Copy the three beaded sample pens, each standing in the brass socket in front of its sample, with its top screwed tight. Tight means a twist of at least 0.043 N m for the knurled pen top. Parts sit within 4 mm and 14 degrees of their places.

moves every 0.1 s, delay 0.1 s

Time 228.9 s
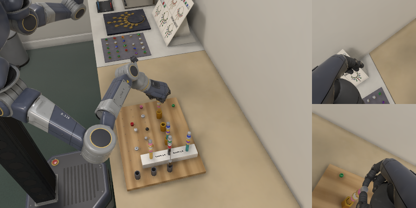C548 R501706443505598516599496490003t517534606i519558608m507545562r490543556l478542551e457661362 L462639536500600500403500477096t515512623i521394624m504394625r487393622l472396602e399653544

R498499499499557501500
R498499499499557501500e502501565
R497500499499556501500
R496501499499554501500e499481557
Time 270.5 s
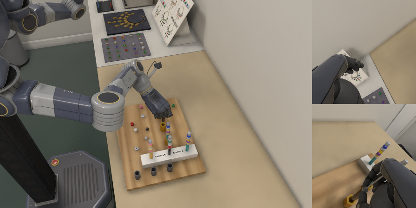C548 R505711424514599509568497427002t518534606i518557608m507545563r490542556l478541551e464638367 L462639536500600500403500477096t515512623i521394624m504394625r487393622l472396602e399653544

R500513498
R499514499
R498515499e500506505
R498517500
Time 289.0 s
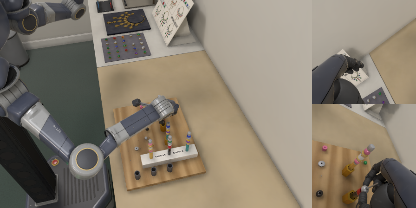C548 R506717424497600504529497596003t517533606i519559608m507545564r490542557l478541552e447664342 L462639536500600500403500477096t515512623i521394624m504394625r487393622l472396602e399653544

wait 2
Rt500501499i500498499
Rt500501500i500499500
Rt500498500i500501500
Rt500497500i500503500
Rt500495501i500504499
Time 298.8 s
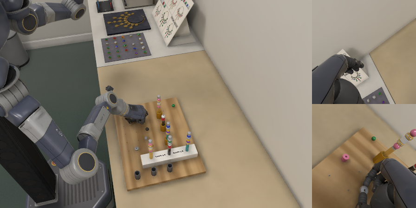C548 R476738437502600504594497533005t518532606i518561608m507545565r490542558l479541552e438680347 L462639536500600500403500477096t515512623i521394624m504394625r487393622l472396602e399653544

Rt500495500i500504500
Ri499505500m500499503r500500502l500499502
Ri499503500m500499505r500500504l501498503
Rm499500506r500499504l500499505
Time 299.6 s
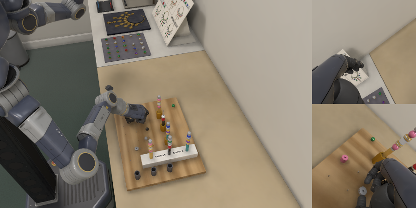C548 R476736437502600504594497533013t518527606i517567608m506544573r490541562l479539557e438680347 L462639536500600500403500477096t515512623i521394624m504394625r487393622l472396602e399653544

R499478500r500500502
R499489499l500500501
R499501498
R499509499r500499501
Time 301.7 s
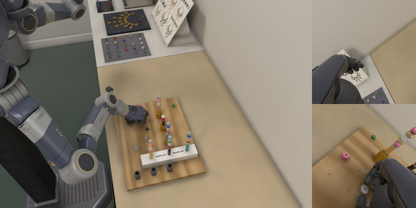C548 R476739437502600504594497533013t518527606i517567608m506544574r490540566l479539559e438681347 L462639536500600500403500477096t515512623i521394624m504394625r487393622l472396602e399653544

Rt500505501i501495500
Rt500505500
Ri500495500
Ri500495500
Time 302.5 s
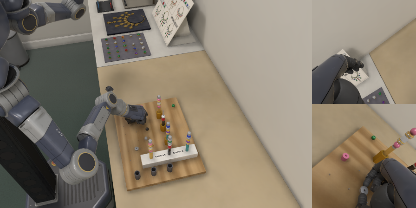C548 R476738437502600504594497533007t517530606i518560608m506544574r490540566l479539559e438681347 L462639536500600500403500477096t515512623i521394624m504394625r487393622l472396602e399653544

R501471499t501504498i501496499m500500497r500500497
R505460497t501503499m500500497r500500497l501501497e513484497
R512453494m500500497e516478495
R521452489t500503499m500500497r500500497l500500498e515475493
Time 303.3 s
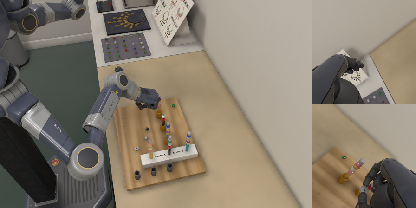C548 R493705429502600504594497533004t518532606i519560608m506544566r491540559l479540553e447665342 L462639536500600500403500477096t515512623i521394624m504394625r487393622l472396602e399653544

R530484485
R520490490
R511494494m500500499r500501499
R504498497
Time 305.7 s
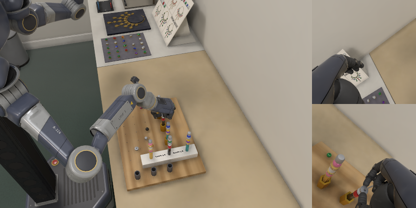C548 R506714424502600504594496533007t518531606i518561608m506545564r490542558l478541552e446666341 L462639536500600500403500477096t515512623i521394624m504394625r487393622l472396602e399653544

Rt500497500i499504500m500500501
Rm500499505r500498503l500500502
Rm500499507r500497504l500500503
R499497499m500499507r500499506l500499503
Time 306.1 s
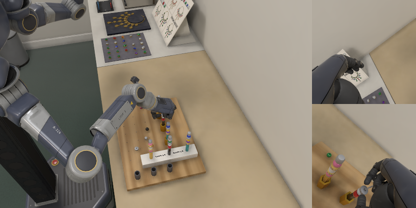C548 R506714424502600504594496533012t518528606i517566608m506544568r490540560l478541554e446666341 L462639536500600500403500477096t515512623i521394624m504394625r487393622l472396602e399653544

R499492499m500500505
R499484500m500500503r500501503l500500502
R500475503500502500500r500500502l500500502
R503470510500505500500m500500501r500500502e516484511
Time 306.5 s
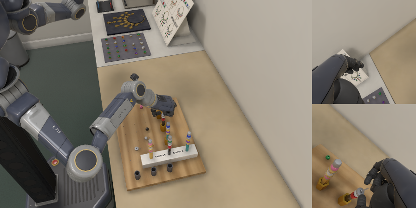C548 R506709424502600504595496532012t518528606i517566608m506543573r490540564l478540556e446665341 L462639536500600500403500477096t515512623i521394624m504394625r487393622l472396602e399653544

R506470519500510500500l500500502e522482523
R511479530500516500500e526486540
R516493542500522500500l501500501e527491559
R518508548500525500500l501499501e522495570
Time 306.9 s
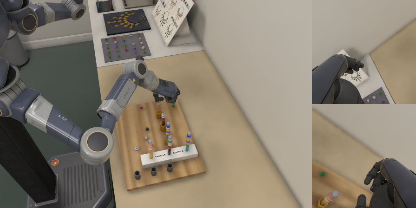C548 R510698435503600504599497513012t518528606i517566608m506543574r490540566l478540559e455658351 L462639536500600500403500477096t515512623i521394624m504394625r487393622l472396602e399653544

R517522548500525500500e512500574
R514535540500522499500e502505568
R510547529500517499500e494510555
R506550517500510499500e490514540
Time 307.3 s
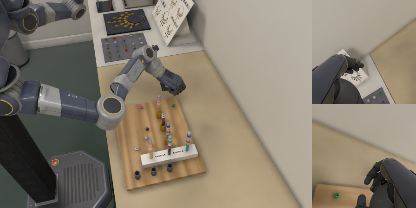C548 R517710455503600503598497478012t518528606i517566608m506543574r490540566l479539559e460657382 L462639536500600500403500477096t515512623i521394624m504394625r487393622l472396602e399653544

R503548506500505499500e489515525
R501539500e491513514
R499526498e494509507
R499513498
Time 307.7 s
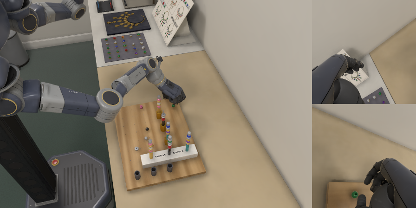C548 R518729458504600502596497471012t518528606i517566608m506543574r490540566l479539559e456663395 L462639536500600500403500477096t515512623i521394624m504394625r487393622l472396602e399653544

hold
hold
hold
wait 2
R500499498
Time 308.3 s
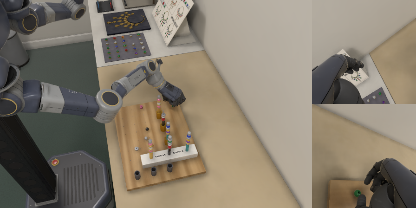C548 R518731458504600502596497471012t518528606i517566608m506543574r490540566l479539559e455664395 L462639536500600500403500477096t515512623i521394624m504394625r487393622l472396602e399653544

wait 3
R499503498
R498508498
R498513499
R498516499
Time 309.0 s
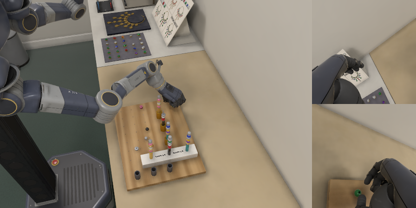C548 R518734458504600502596497471012t518528606i517566608m506543574r490540566l479539559e454666396 L462639536500600500403500477096t515512623i521394624m504394625r487393622l472396602e399653544

R499513499
R499508499
R499503499
hold
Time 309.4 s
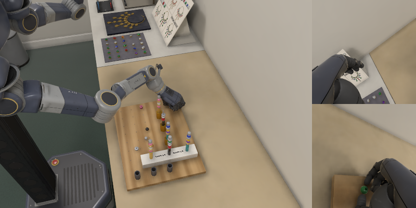C548 R518739458504600502596497471012t518528606i517566608m506543574r490540566l479539559e453667397 L462639536500600500403500477096t515512623i521394624m504394625r487393622l472396602e399653544

hold
hold
R499500498t500505501i501495500
hold
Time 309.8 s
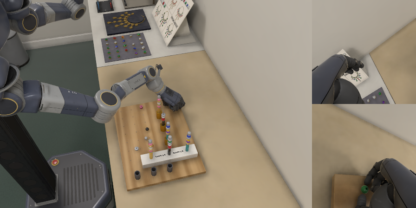C548 R518739458504600502596497471012t518528606i517566608m506543574r490540566l479539559e453667397 L462639536500600500403500477096t515512623i521394624m504394625r487393622l472396602e399653544

Rt500504500i501495500
Rt500502500i500495500
R500498498i500495500
R500494499t500498500i500499499
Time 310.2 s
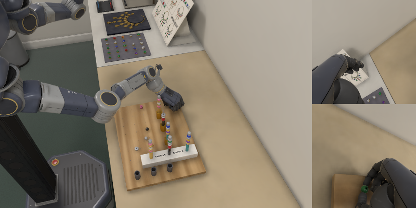C548 R518739458504600502596497471005t518532606i518560608m506543574r490540566l479539559e453667397 L462639536500600500403500477096t515512623i521394624m504394625r487393622l472396602e399653544

R499487499t500501498i501498497m500500498r500500498l500500498
R499478499t500502498m500500497r500500497
R499467498t500505498i500496499m500500497l501500497
R498455497t500503499i500497500m500500497r500500497e511483488
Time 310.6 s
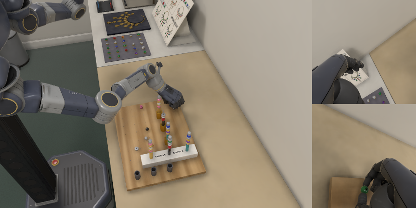C548 R518733458504600502596497471005t518532606i519559607m506543572r490540564l479539558e454666395 L462639536500600500403500477096t515512623i521394624m504394625r487393622l472396602e399653544

R496448492m500500497r500500497l501501498e512480483
R493446485t500503499i501496499m500500497l500500498e510483477
R490450475i501495498m500500497r500500497l500500498e508487469
R485458463m500500497r500501497l500500498e505491461
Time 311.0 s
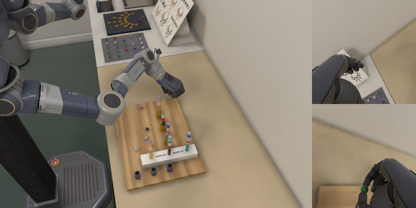C548 R517712455505600503596496471003t518533606i518559608m506543568r490540561l479540555e459659387 L462639536500600500403500477096t515512623i521394624m504394625r487393622l472396602e399653544

R482468455e500496454
R480478450e495501452
R481488453500500501500m500501498r499501499l500501499e491504455
R484498461e488507463
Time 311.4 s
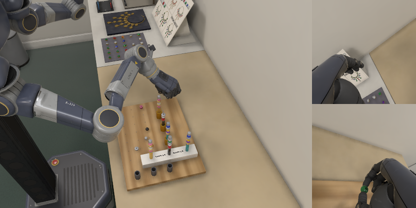C548 R510697436505600503596496471003t518533606i518559608m506543566r490541558l479540553e460657367 L462639536500600500403500477096t515512623i521394624m504394625r487393622l472396602e399653544

R488505472e489508475
R493509485e493506487
R497509495
hold
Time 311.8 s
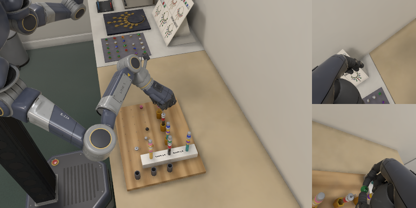C548 R505698424505600503596496471003t518533606i518559608m506544564r490541558l478541553e455660355 L462639536500600500403500477096t515512623i521394624m504394625r487393622l472396602e399653544

hold
R499499499
hold
R499503499
R500509499
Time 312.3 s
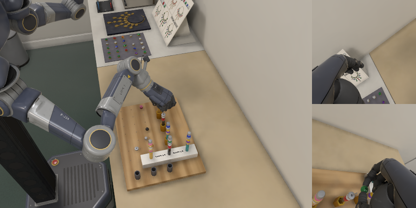C548 R505699423504600503596497471003t518533606i518559608m506544564r490541558l478541553e455660355 L462639536500600500403500477096t515512623i521394624m504394625r487393622l472396602e399653544

R500511499
R500509499
R499507499
R499505499
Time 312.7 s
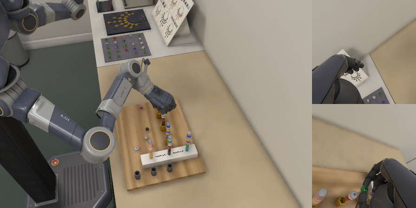C548 R506703424504600503596497471003t518533606i518559608m506544564r490541558l478541553e454662355 L462639536500600500403500477096t515512623i521394624m504394625r487393622l472396602e399653544

R499503499
R499502499
R499505500
R499510500
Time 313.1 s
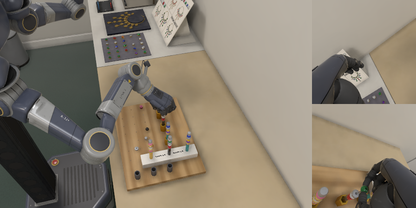C548 R506706423504600503596497471003t518533606i518559608m506544564r490541558l478541553e454664355 L462639536500600500403500477096t515512623i521394624m504394625r487393622l472396602e399653544

R499512500
R499512499
R499508499e499501500
R499503499e501498499
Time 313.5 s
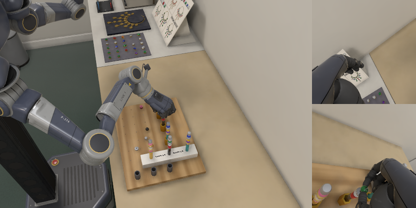C548 R506710424504600503596497471003t518533606i518559608m506544564r490541558l478541553e453666355 L462639536500600500403500477096t515512623i521394624m504394625r487393622l472396602e399653544

hold
hold
hold
hold
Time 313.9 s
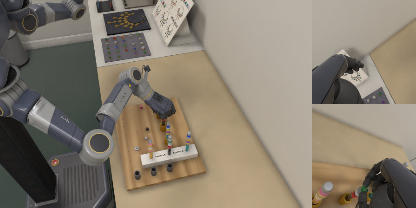C548 R505711424504600503596497471003t518533606i518559608m506544564r490541558l478541553e453665355 L462639536500600500403500477096t515512623i521394624m504394625r487393622l472396602e399653544

hold
Rt500501500i500497499
Rt500501500i500499500
Rt500499500i500501500
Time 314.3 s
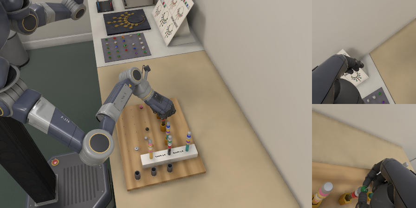C548 R505711424504600503596497471004t518533606i518559608m506544564r490541558l478541553e453665355 L462639536500600500403500477096t515512623i521394624m504394625r487393622l472396602e399653544

Rt500497499i500503499
Rt500495501i500504499
Rt499494501i499507499m500500502r500500501l500500501
Rt499497500i499505500m500499505r500500502
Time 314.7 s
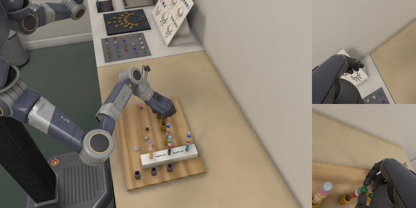C548 R505711424504600503596497471009t518529607i518563608m506544564r490541558l478541553e453665355 L462639536500600500403500477096t515512623i521394624m504394625r487393622l472396602e399653544

Rm500499507r500499506l501497503
R499498499m500499507l501498504
R499492499m500500505
R497486498500497500500r500500502
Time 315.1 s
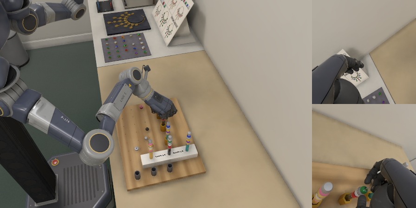C548 R505711423504600503596497471013t517527606i517567608m506543572r490540563l479539556e453665355 L462639536500600500403500477096t515512623i521394624m504394625r487393622l472396602e399653544

R493482494500492500500m500500502r500500502l500500502
R488485488500484500500m500500501r500500502
R479497481500472500500e476498455
R471511475500461500500l501500501e461498442
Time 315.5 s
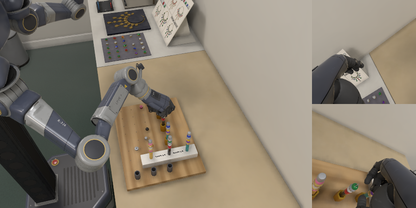C548 R502705420504600503599497490013t517527606i517567608m506543574r490540565l478539559e451664348 L462639536500600500403500477096t515512623i521394624m504394625r487393622l472396602e399653544

R466524470501454501500e449495438
R465530470501454501500e450486446
R470527476501460500500e465477462
R475524481501466500500e485464475
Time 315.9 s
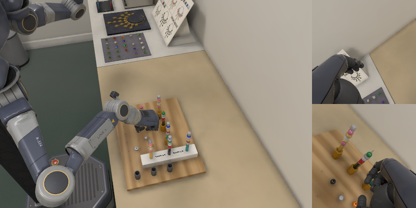C548 R487715407501600504584497554013t517527606i517567608m506543574r490540566l479539559e432660323 L461638535500600500403500477096t515512623i521394624m504394625r487393622l472396602e399653544

R478524482500470501500e497461484
R481524482500474500500e499474492
R485524485501479500500e497492496
R491520491501488500500e498505500
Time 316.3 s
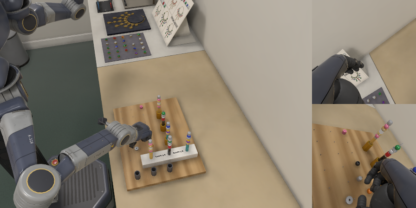C548 R478727399499600505551497586013t517527606i517567608m506543574r490540566l479539559e427647314 L462639536500600500403500477096t515512623i521394624m504394625r487393622l472396602e399653544

R497514497
R499507500
hold
R499500500
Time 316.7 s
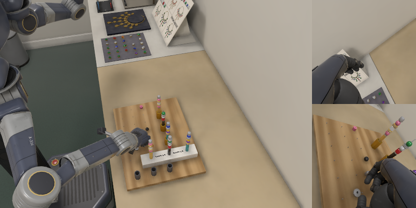C548 R477731399498600505548496588013t517527606i517567608m506543574r490540566l479539559e426649315 L462639536500600500403500477096t515512623i521394624m504394625r487393622l472396602e399653544

hold
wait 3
R499499501
hold
hold
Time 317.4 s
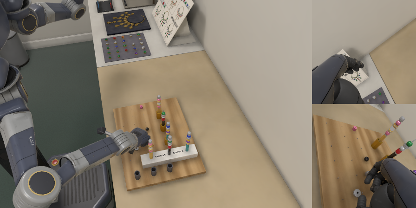C548 R477731399498600505548496588013t517527606i517567608m506543574r490540566l479539559e427649315 L462639536500600500403500477096t515512623i521394624m504394625r487393622l472396602e399653544

R500501500
R500508500499500500500
R499515500
R499517500
